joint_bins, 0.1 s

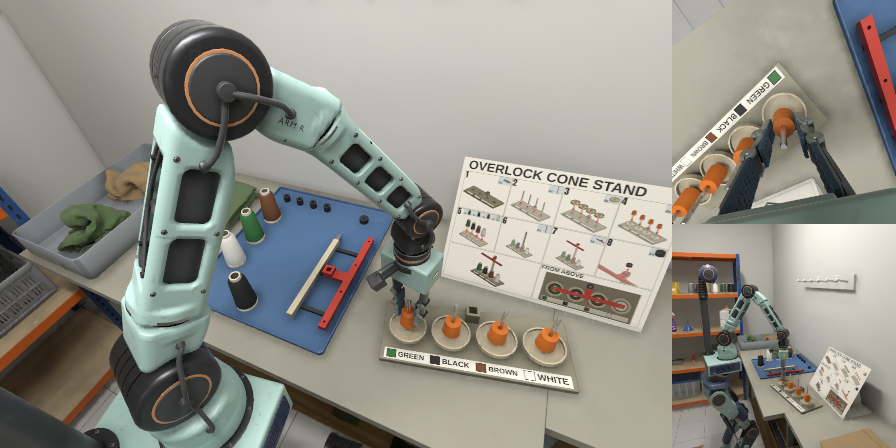R joints 31 25 -12 121 8 35 -26, 337 -269 92, 0 0 -100, 39 92 0, 32. Torso joints 352. Base. Camera -94 -318 757, 67 29 -68, 29 -95 -11

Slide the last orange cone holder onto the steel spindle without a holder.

128 130 128 128 129 126 128 49 128 128 128 128
